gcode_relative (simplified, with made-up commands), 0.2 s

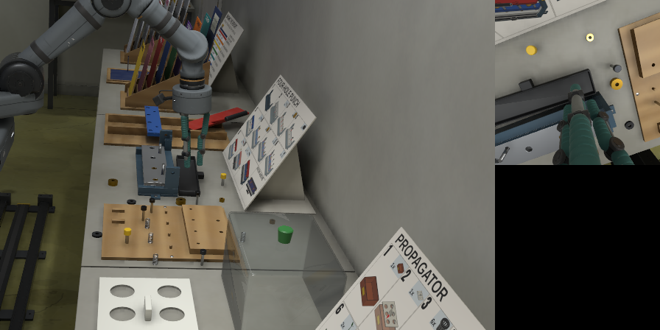R 608 137 81, 8 -2 -100, 38 -92 5, 27. Base. Camera 396 -1597 742, 19 92 -35, 98 -16 12

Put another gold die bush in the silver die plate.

G91 G1 X34.6 Y-25.7 Z-12.4 A0.4 B2.2 C3.2 S27.2
